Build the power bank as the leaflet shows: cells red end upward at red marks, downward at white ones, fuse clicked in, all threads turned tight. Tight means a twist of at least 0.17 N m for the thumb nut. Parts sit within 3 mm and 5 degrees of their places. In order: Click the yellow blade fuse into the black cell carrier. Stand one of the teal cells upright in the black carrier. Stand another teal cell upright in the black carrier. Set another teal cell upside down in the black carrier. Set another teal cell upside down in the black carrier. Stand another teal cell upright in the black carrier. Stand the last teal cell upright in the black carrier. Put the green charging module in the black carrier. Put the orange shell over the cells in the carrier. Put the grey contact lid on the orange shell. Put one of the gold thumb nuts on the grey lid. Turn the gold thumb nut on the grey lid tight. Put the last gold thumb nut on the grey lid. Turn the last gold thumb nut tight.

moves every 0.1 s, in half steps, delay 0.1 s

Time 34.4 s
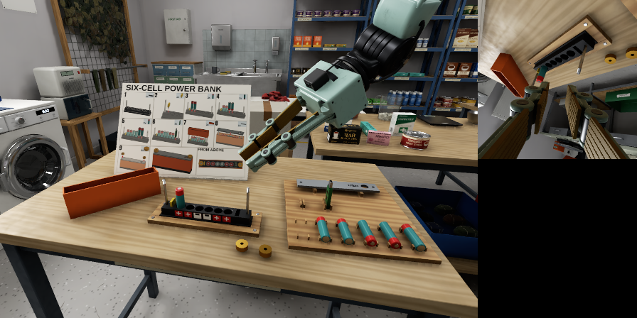C523 R511550372424562479540519410029e590398328

R555502506507462495500
R555506506506462494500
R554508504506464494500
R554514504506464492500
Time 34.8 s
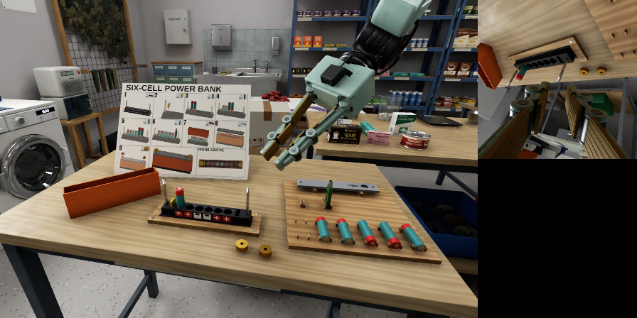C523 R525550374435566461566522428029e595404333

R556518501502464489500
R555524499502464487500
R554532498502464487500
R550538493499464485500
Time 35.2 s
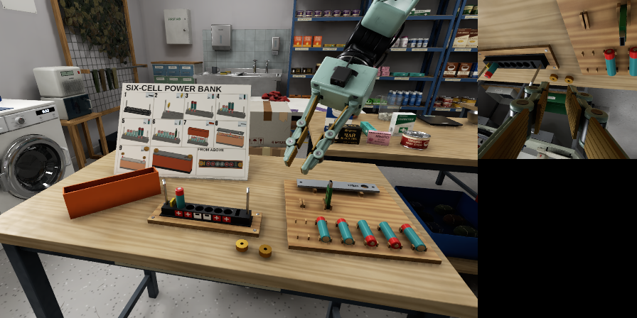C523 R536553374450570450582519446029e594409336

R545544488497464484500
R534554482496464482500
R524558477496466482500
R513558472494470483500
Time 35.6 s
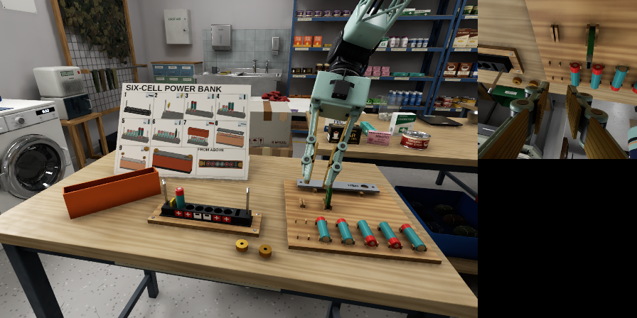C523 R546564371475573437596508472029e586423341

R504554471495474485500
R499534479499484490500
R499512492
hold
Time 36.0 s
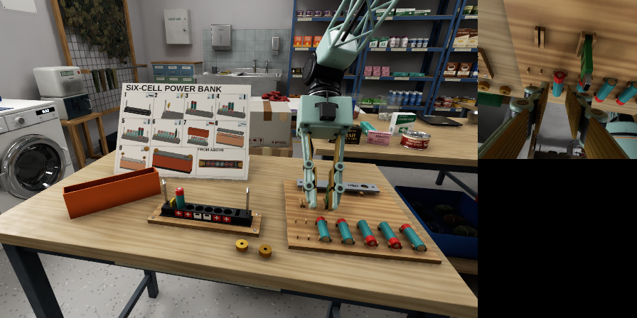C523 R547573366491573432599500486029e579430341

hold
R497516486
R496530472
R496532472
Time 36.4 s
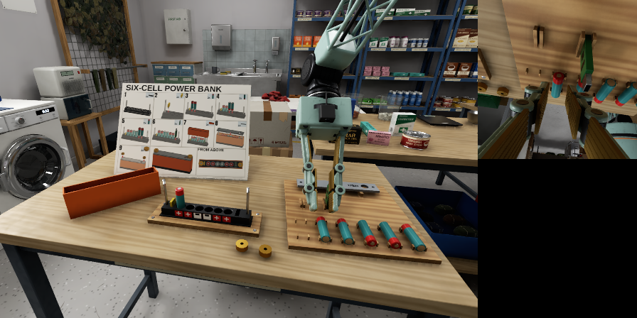C523 R547576364491573432599500486029e578430341

R500522481
R500512489
hold
hold
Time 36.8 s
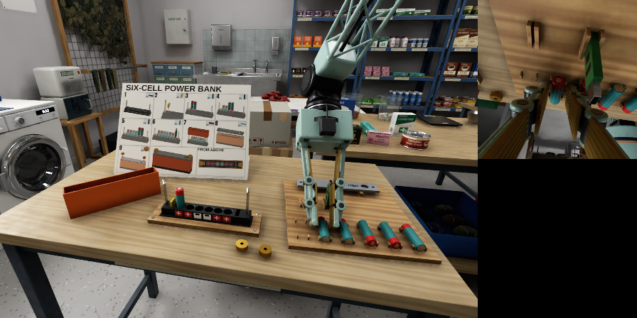C523 R547580360491573432599500486029e578431341

hold
R500500500500500500471
hold
hold
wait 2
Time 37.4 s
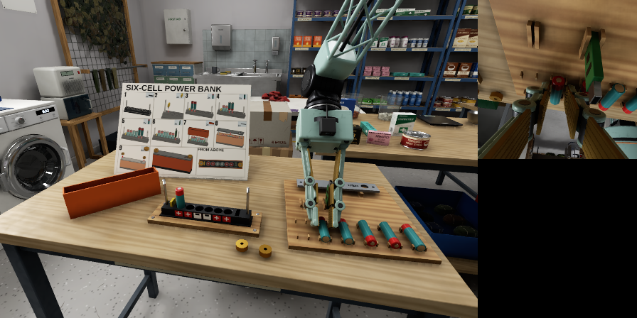C523 R546580360491573432599500486017e578431341

hold
hold
hold
R498476501501498508500
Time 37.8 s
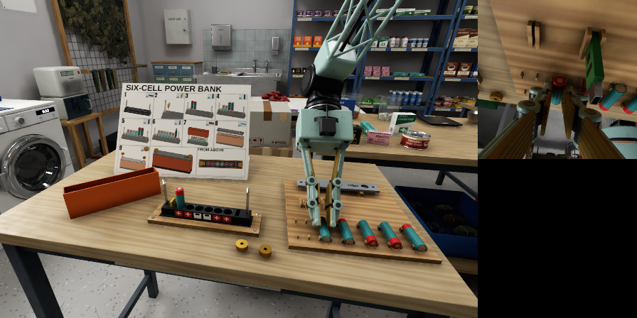C523 R547580360491573432599500486016e578431341

R496452501503498516500
R494442502507500525500
R488448502507498531500
R480454505508496535500
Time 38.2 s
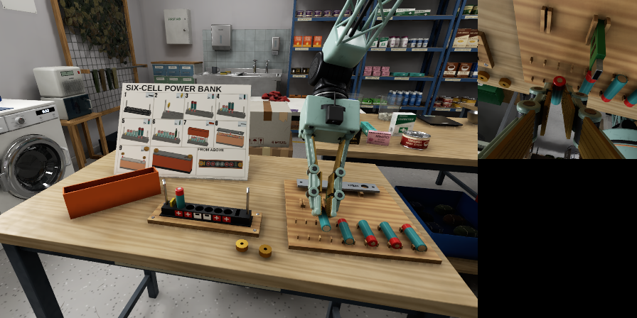C523 R546572360484574435599511488016e582422339

R473458503510496535500
R473460503512496534500
R470464506514496533500
R469468507516496533500
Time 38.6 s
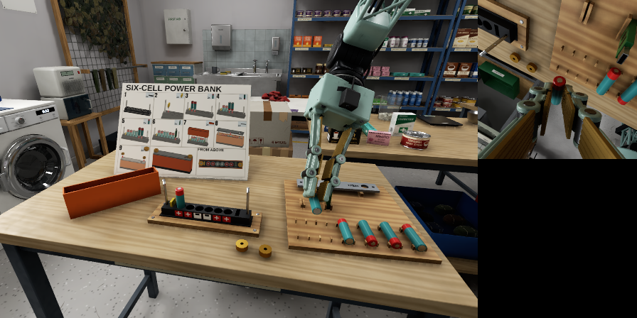C523 R540561361465573441592539495016e588410335

R465472504516496533500
R463474505518496532500
R464478506520494531500
R464480506522494531500
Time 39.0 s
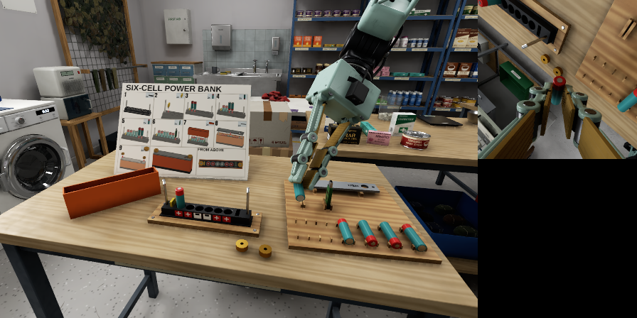C523 R533556362452571448582558504016e591405332

R464480506523496530500
R463482505525496527500
R463484505526496525500
R462486505528496524500
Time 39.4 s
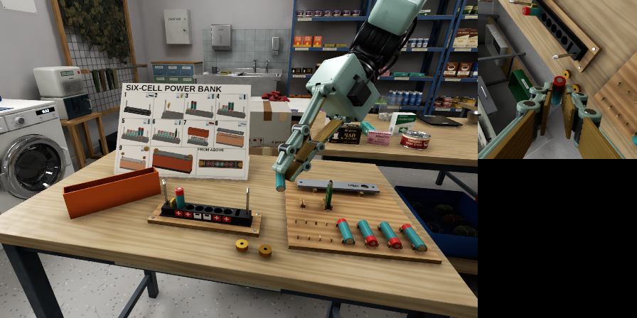C523 R525552363440568458567572519016e592400330

R462488507529494522500
R460490508530494519500
R460492506530494519500
R459492504531494516500
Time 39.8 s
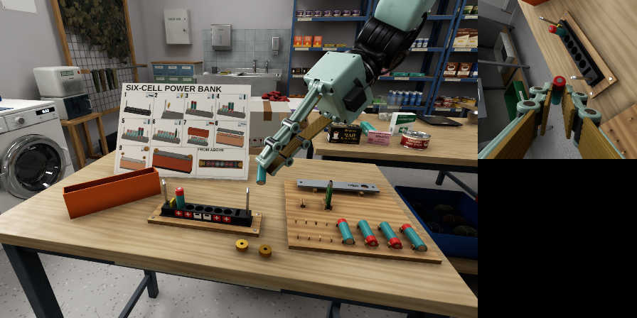C523 R515549365430565471552575541016e590395326

R460494506533494514500
R459496504534494511500
R458498507534494511500
R455498505535492509500
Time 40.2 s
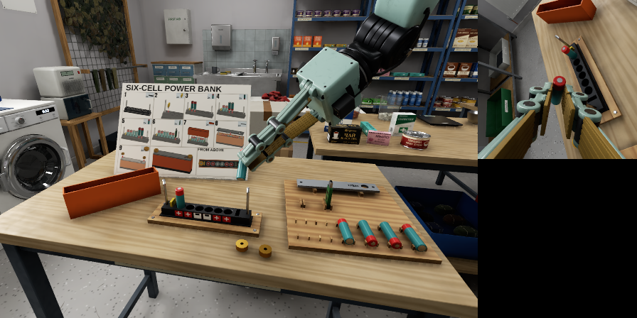C523 R506548366424563483542567562016e586392322

R455500505534492507500
R455502505536492504500
R455508505535492502500
R453512506534490501500
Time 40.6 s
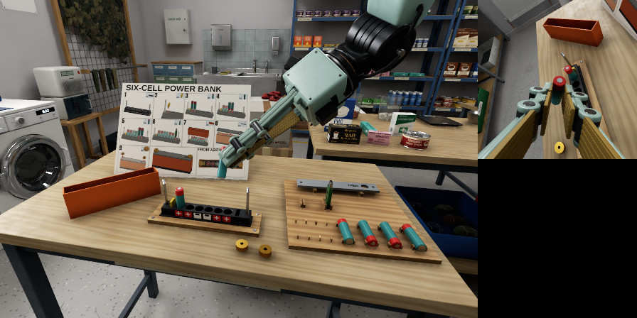C523 R496548367423563494534549580016e579391319

R451516507535490498500
R451524507535490496500
R451530507535490496500
R455544505534488494500
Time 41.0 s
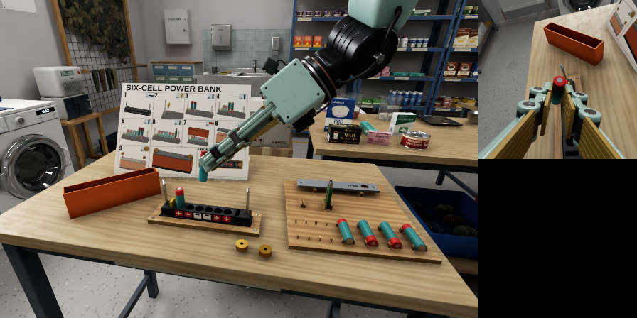C523 R485553369424565504527526593016e569393317

R463554503533490490500
R475564502526492491500
R488564502520494491500
R498540501511496496500
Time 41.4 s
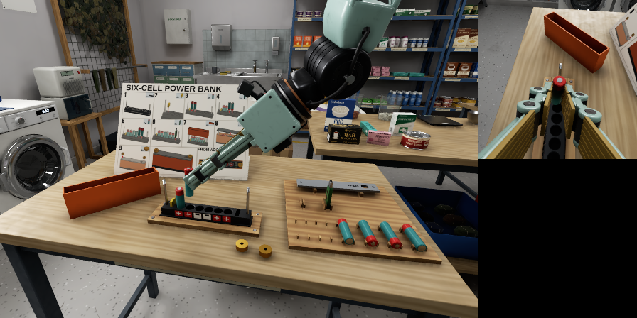C523 R478565370427568512519504598016e560401318

hold
R502498499
R498500501499500498500
hold
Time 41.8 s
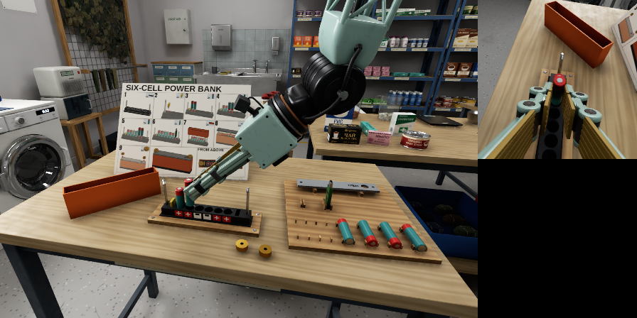C523 R478568370428568514519500598016e560402319

R500502500
R500516500
R500528500
R500530500
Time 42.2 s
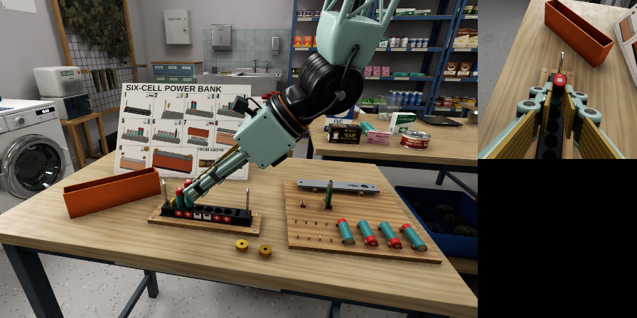C523 R478570370428569513518500598016e559403319

R500522500500502500500
R500512500
hold
hold
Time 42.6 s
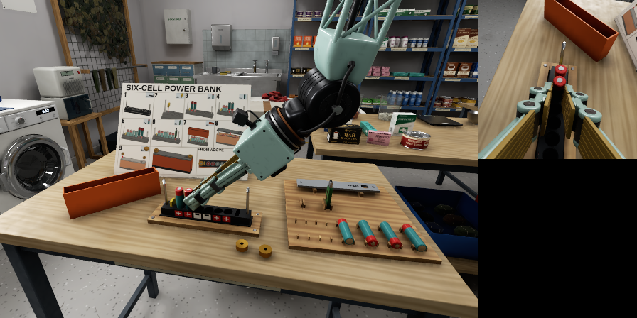C523 R478575370428568514519500598016e558407321

R500502500499500498513
hold
hold
hold
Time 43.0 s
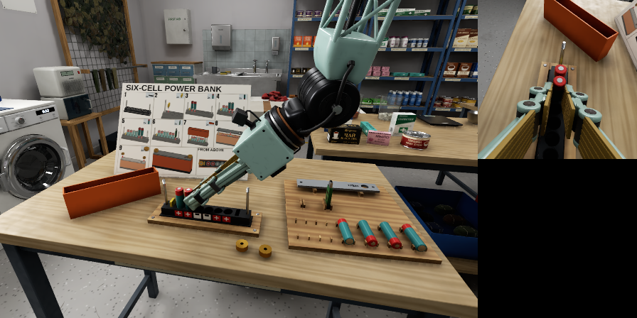C523 R478575370429569514519500598022e558407321

hold
hold
hold
hold
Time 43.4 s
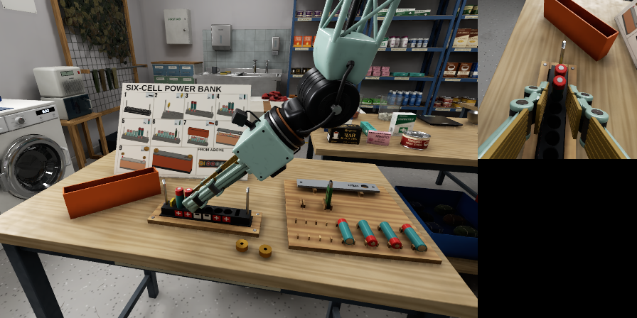C523 R478575370429569514519500598029e558407321

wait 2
R524472496501494502500
R550442493503488503500
R570426494506482506500
R575430497509474507500
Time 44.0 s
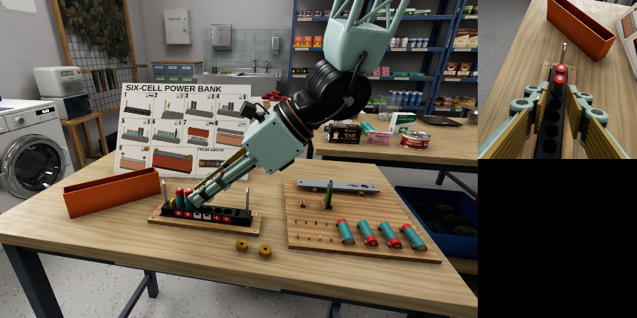C523 R483569369427568512516499599029e563402320

R585440499509466507500
R592448501509462507500
R591464504508462506500
R584474504508462504500
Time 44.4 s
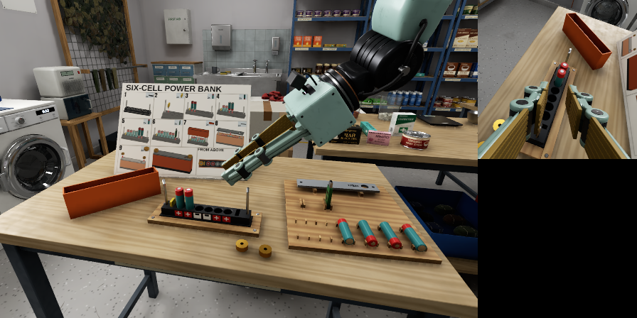C523 R504554369423563500491489599029e586393323

R578482504508462504500
R574488505509462501500
R569492503508462499500
R566496502508462499500
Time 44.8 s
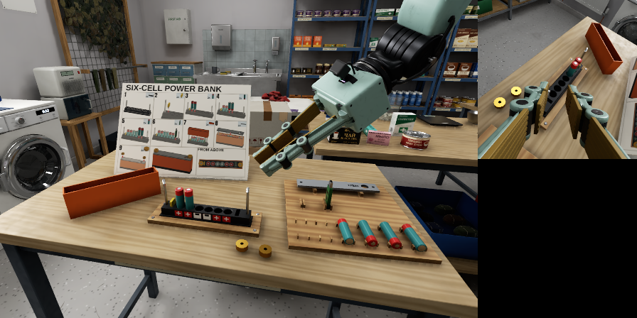C523 R521551370424563484465481592029e597395327

R567502504508462497500
R565504502507462495500
R562504501506462494500
R562506501506462492500
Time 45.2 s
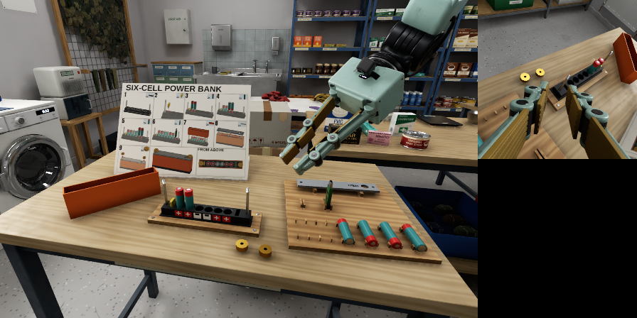C523 R533551370431566470443477579029e602398330

R564512501505462490500
R564514501504464488500
R566520500503464486500
R570524499501464485500
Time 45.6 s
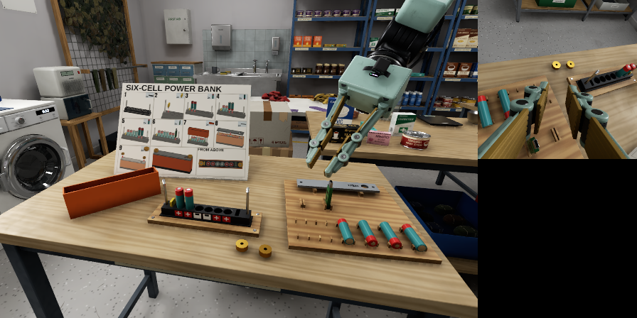C523 R549553370448572454421479557029e604403333

R568534495498464484500
R565540492496464482500
R556548484494464483500
R546558479491464482500
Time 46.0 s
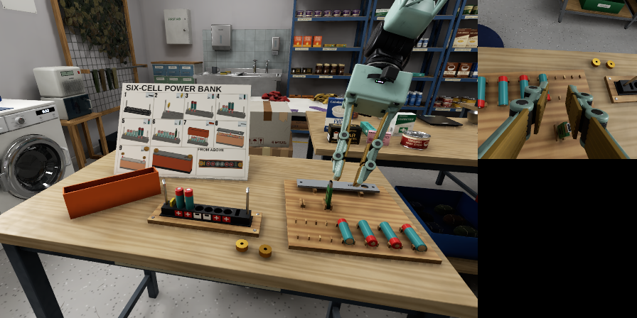C523 R562559369466575444408487538029e602409337

R529562473492468484500
R512558468493472486500
R505534479
R499514492501494496500
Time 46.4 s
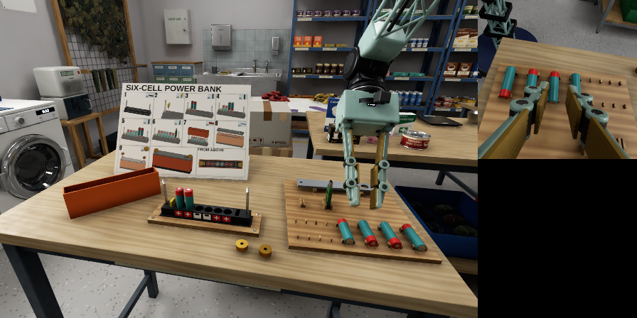C523 R569572364487574434401498517029e595422342

hold
hold
R499516485
R499530473500498500500
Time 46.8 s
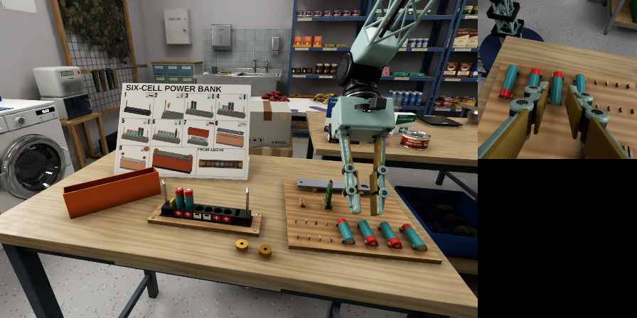C523 R569574363490574433401500514029e593423342

R497532473
R498522482
R499510490
R499504496
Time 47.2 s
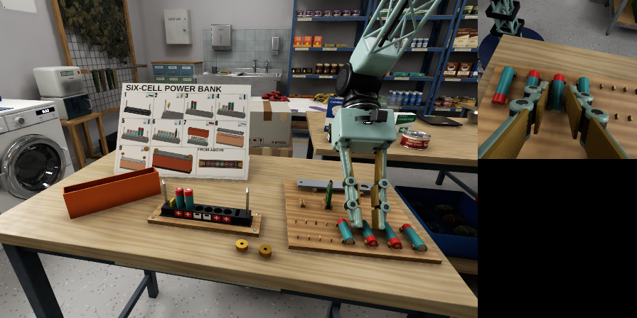C523 R569580357491574433401500513029e592424342

hold
hold
R500500500500500500470
hold
hold
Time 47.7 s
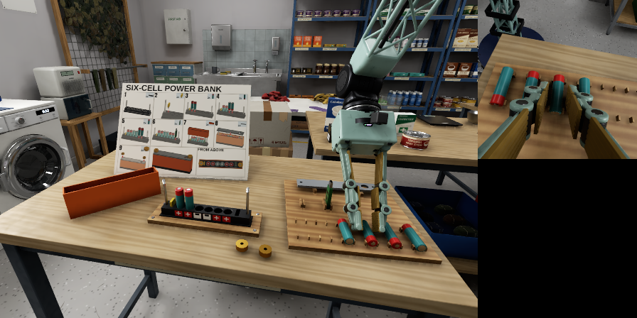C523 R568580357491574433401500513029e591424342

hold
hold
hold
hold
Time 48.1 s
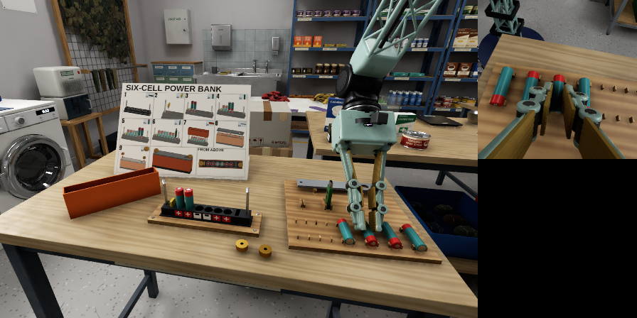C523 R568580357491574433401500513016e591424342

hold
R498472501508496497500
R496446501513490495500
R488436502523482494500
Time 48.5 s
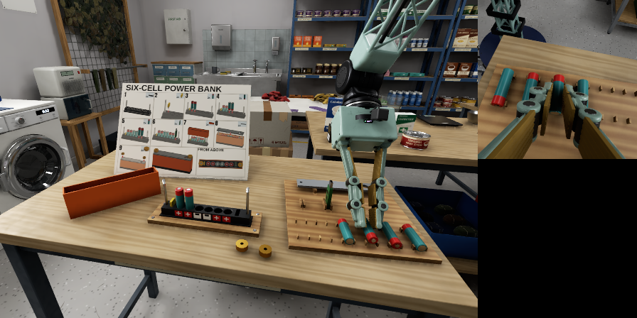C523 R568576357492576435401500512016e591422341

R479444506527478492500
R470450504529476492500
R464456506530474494500
R460460506528474494500
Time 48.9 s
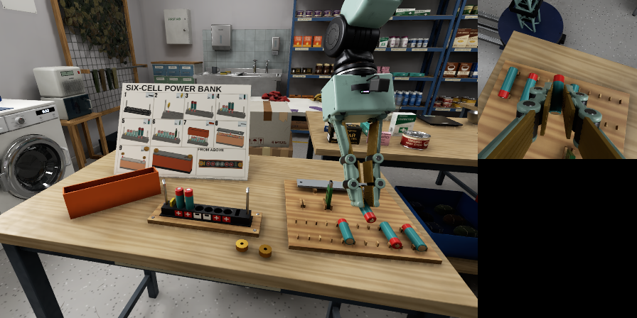C523 R562563358507589455400504493016e580397324

R460464506527474497500
R458468507527474499500
R458470507528474501500
R456472507528474501500
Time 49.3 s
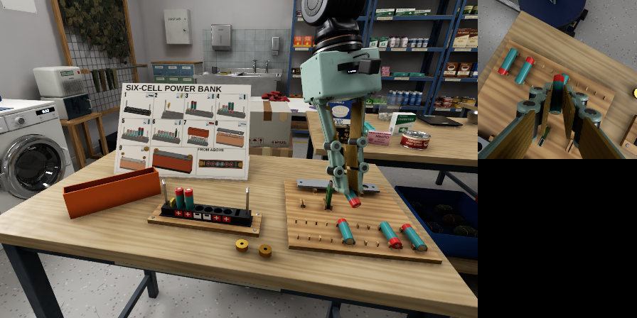C523 R553556360515596476404509475016e571384311

R456474507527472503500
R455478505525472504500
R453478506525472506500
R453480506524472508500
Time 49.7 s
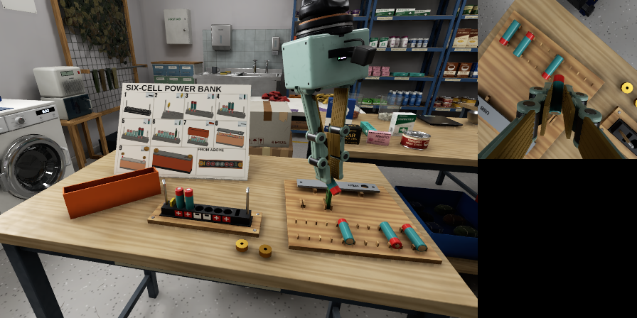C523 R544552361516599496410513459016e566377301

R454482508524472508500
R454484508523472511500
R451484507521472512500
R450486507520472514500
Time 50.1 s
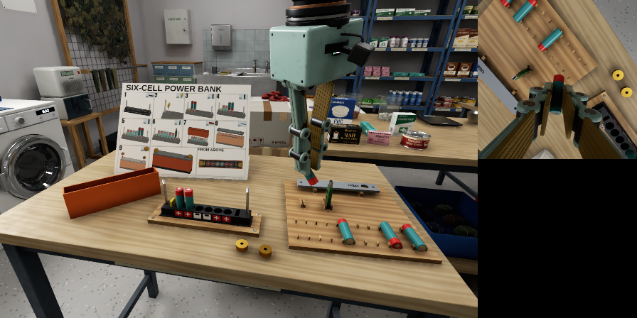C523 R532547363507598519421517441016e563368289

R448488508521472516500
R450490507519470517500
R445492507516470520500
R441494508514472522500
